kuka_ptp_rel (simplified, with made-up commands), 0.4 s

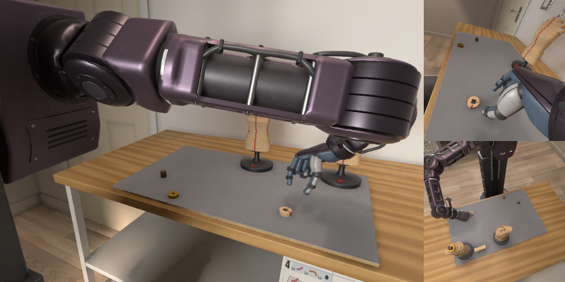R joints 41 81 -58 77 131 -74 -64, 372 -393 73, -30 23 -93, 61 79 0, 23, tips 13 15 104, 13 65 105, 6 37 62, -8 34 55, -18 33 50. Torso joints 667. Base. Camera -207 -421 360, 87 37 -31, 39 -92 -1

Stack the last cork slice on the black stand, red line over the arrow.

PTP_REL {A1 -2.11, A2 1.27, A3 -0.63, A4 2.79, A5 1.12, A6 2.96, A7 -0.57}
GRIP(23.5)
